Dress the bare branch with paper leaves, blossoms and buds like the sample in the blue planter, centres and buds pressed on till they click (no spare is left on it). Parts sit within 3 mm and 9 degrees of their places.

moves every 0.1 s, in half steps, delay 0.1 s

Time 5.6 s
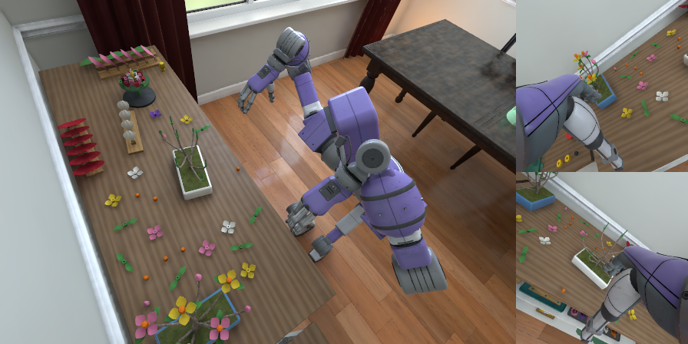C556 R520655426500600500416500446096t515488623i521606624m504606625r487607622e562657491 L551650322500600500584500554096t515512623i521394624m504394625r487393622e609642284

hold
Lm500502500
Li498500500m500519499r500511501
Li496500500m500544485r500542494
Li495500500m502554462r502563467
Lm502540457r503550448
Li498500500m502517470r502522457
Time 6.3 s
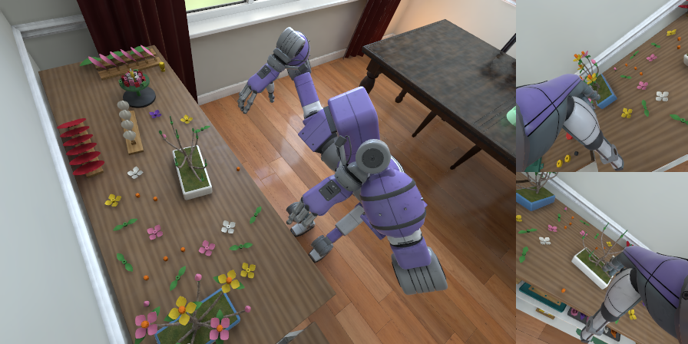C556 R520655426500600500416500446096t515488623i521606624m504606625r487607622e562657491 L551650322500600500584500554076t515512623i517395624m505448598r488451601e609642284

Lr501503477
Lm500501494
Lm500500495r500499496
Rm500498500
Ri498500500m500481499r500489501
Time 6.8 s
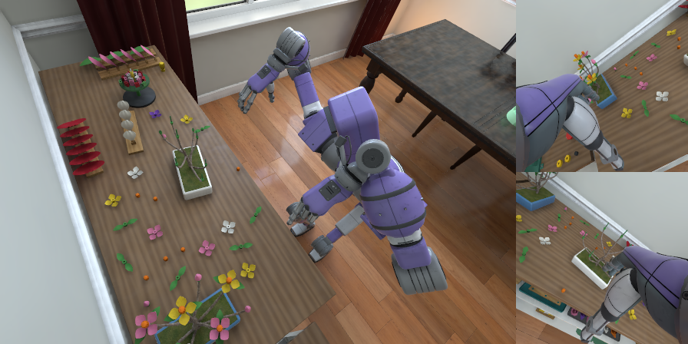C556 R520655426500600500416500446096t515488623i521606624m504606625r487607622e562657491 L551650322500600500584500554072t515512623i515394624m506457575r490460566e609642284

Ri496500500m500456485r500458494
Ri495500500m502445462r502437467
Rm502460457r503451448
Ri498500500m502484470r502479458
Rm501496488r501497480
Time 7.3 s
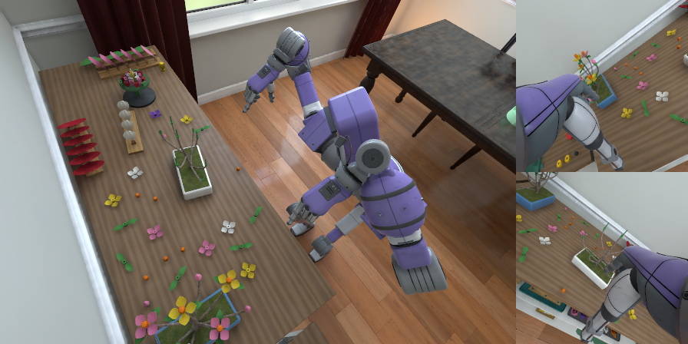C556 R520655426500600500416500446072t515488623i516604624m506545585r490540580e562657491 L551650322500600500584500554072t515512623i515394624m506457574r490460566e609642284

Rm500499494r500499493
Rm500500495r500500495
R491514504500496500500 Lt500494502i500505502
R476534509500488500500 Lt500489502i500511502
R465546513500484500500 Lt500489501i500511501
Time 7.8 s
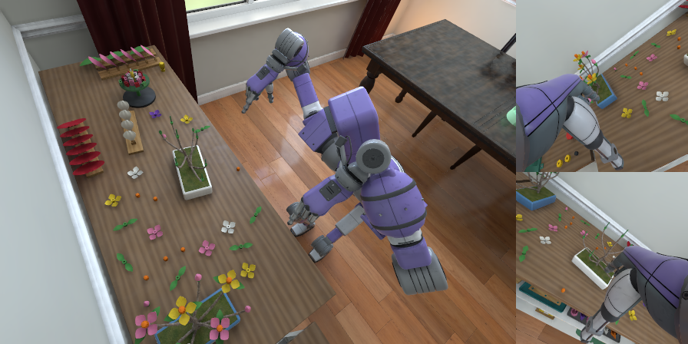C556 R518657427500600500417500444072t515488623i515606624m506544574r490540566e561658491 L551650322500600500584500554068t515509624i515398625m506457574r490460566e609642284

R463550513500484500500e451568498 Lt500490499i500512496
R465548511500484500500e464564499 Lt500492496i500510491
R463550511502484500500e489544504 Lt500490490i500512484
R456558514502480500500e525518515 Lt501488483i501511486
R452568517500478500500 Lt500491486i500503492
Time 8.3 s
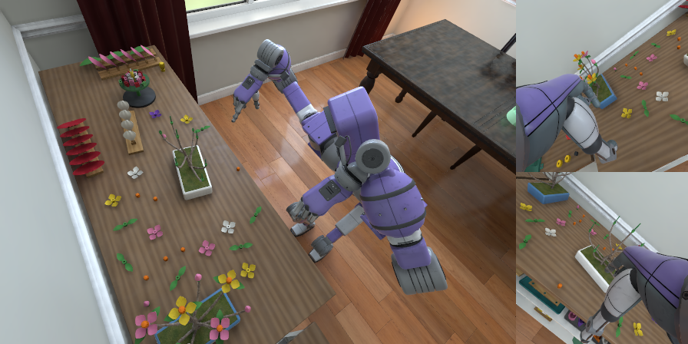C556 R508671430500600500427500431072t515488623i515606624m506544574r490540566e551675492 L551650322500600500584500554038t516491618i516420613m506457574r490460566e609642284

R445576519500476500500 Li500503497
R441578521500474500500t500501500i500499500 Lt500497497
R447570518500478500500t500506502i500494502 Lt500498501i501505499
R461554512500484500500t500511501i500489501 Lt500499500i500501500
R478532508502490500500t500514500i500485498 Lt500499500
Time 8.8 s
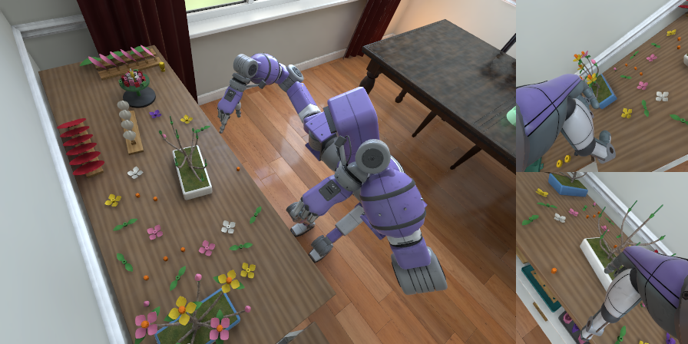C556 R494690435501600500444500417067t515491624i515602625m506544574r490540566e557676495 L551650322500600500584500554027t516482607i516426607m506457574r490460566e609643284

R491512502502496502500t500511498i500488496
Rt500509493i500490489
R500500500500500500500t500511486i500489485
Rt501510485i501490487
Rt501510489i501490494
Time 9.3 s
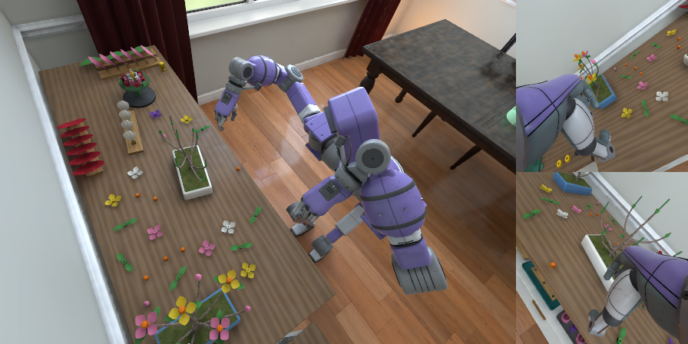C556 R492693436500600500447500415034t516512614i516578611m506544574r490540566e557676495 L551650322500600500584500554026t516482607i516425607m506457574r490460566e609642284

Rt501512495i501491499
R502494500i501490500 L502496500
R502484500t501510500i501495500e505478503 L502486500e504486503
R502474500t500502500i500499499e509460504 L502474502e505474503
R502464500500500502500t500500498i501495497m500500499r500500498e509450504 L502462502e505466505
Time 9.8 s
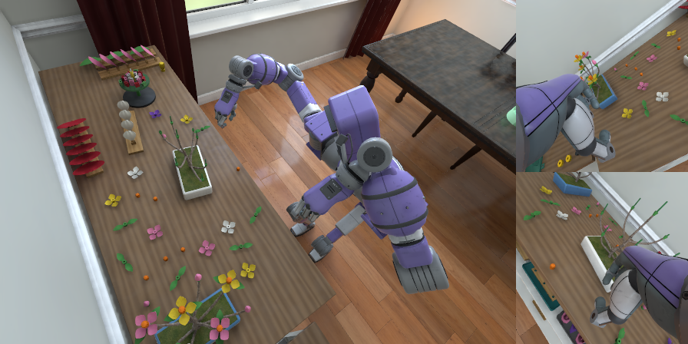C556 R492691436501600500447500415013t517527607i517566608m506544574r490540566e557675495 L551648322500600500584500554026t516482607i516425607m506457574r490460566e610641284

R502456500t500497500i500498500m500500501r500501500e505452503 L502456500e503462507
R500450500t500502500m500500501r500500501e500452502 L502450500500500502500e502460509
R500456500t501503500r500500501e500456502 L500456500e503462507
R500460500t500504499i500496499m500500499e502458502 L500460500e503462505
R500458500t501509496i502490495m500500497r500500497e500456502 L500458500e503460507
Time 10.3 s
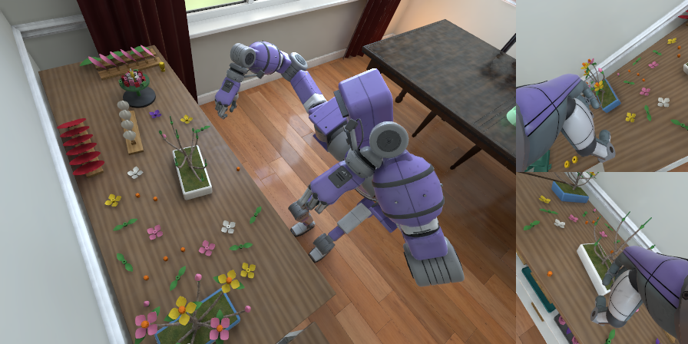C556 R492679436500600500447500415011t518528606i518564608m506544574r490540566e558662496 L552636322499600500584501554026t516482607i516425607m506457574r490460566e611631286

R500460500t501514494i503486492m500500497e500458502 L500462500e503462505
R500460500t500499502i499504502m500500501r500500501e502458502 L500460500e503462505
R498460500t499494504r500500502e500460502 L498460500e501462506
R498458500e498462500 L498458500e501462506
R500460500e500462502 L500462500e503464505
